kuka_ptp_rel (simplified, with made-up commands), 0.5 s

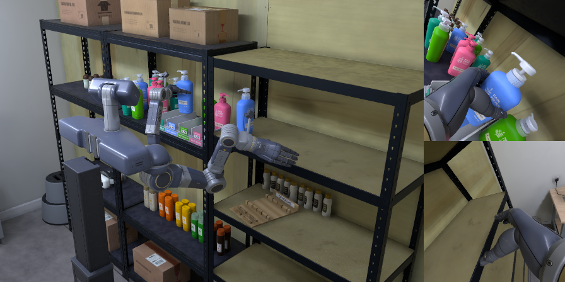R joints 6 72 33 109 -29 -97 43, 503 -478 489, 88 4 -48, 4 -100 0, 96, tips 15 -12 123, 21 106 124, 4 106 126, -12 106 122, -28 105 102. L joints 2 68 13 87 -21 -73 79, 683 354 541, 95 -21 -22, -21 -98 0, 81, tips 15 2 125, 20 -93 126, 4 -94 126, -14 -95 122, -28 -93 108. Torso joints 830. Base. Camera -738 -1423 1139, 63 69 -37, 74 -67 0

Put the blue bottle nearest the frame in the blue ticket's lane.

R: PTP_REL {A1 0.08, A2 0.01, A3 0.09, A4 -0.03, A5 0.09, A6 0.01, A7 -0.06}
L: PTP_REL {A1 5.94, A2 -6.23, A3 3.14, A4 -7.80, A5 23.68, A6 10.97, A7 -13.97}
L: GRIP(65.8)
